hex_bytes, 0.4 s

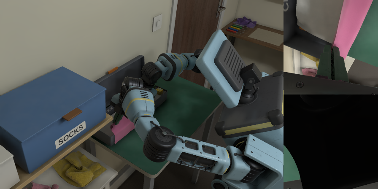R 33 864 1113, -24 97 10, -78 -25 58, 2. L -69 865 978, -33 94 -2, 77 26 -58, 2. Base. Camera 966, 3 59 81, 100 -6 0

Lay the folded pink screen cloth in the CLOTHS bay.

7F491B9167C87F7814F908346E09108207FD7FAF92800800800
